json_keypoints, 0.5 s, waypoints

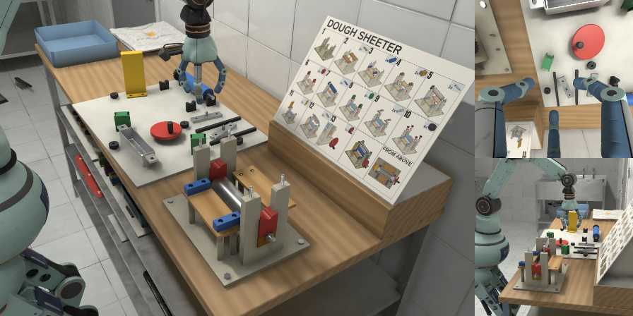R 490 -77 180, 3 -2 -100, 57 82 0, 71, tips 0 -43 146, 38 22 146, -38 22 147. Base. Camera 13 -978 660, 46 69 -56, 84 -54 2
{"arm": {"points": [486.7, -74.8, 299.8, 464.3, -114.4, 179.8, 516.0, -40.1, 179.8], "thumb": [0.0, -43.1, 146.4], "index": [37.5, 21.5, 146.5], "middle": [-37.5, 21.7, 146.7]}, "base": [0.0, 0.0, 0.000]}

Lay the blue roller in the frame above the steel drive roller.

{"arm": {"points": [557.7, 68.5, 262.3, 518.6, 40.3, 139.8, 611.9, 94.9, 145.3], "thumb": [0.0, -53.5, 146.4], "index": [46.7, 27.0, 146.5], "middle": [-46.7, 27.1, 146.5]}}
